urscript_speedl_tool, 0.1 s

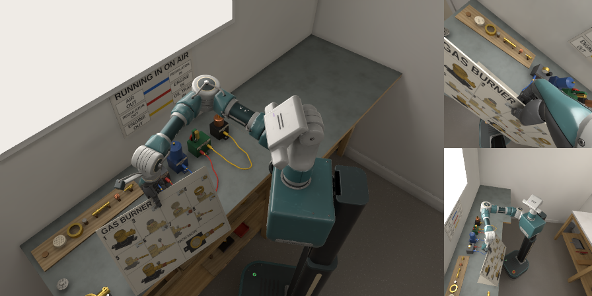R -247 989 585, 32 87 -37, -58 49 65, 0, tips 16 40 124, 21 52 126, 4 51 124, -12 50 122, -28 49 109. Base. Camera 1227, -2 77 64, 100 3 0

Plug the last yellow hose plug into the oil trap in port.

speedl(in_tool([0.012, -0.057, 0.029, -0.06, -0.11, -0.11]), a=5)
rq_move(255)
set_thumb([0.000, 0.000, 0.000])
set_index([0.000, 0.000, 0.000])
set_middle([0.000, 0.000, 0.000])
set_ring([0.000, 0.000, 0.000])
set_little([0.000, 0.000, 0.000])
set_base([0.000, 0.000, 0.00])
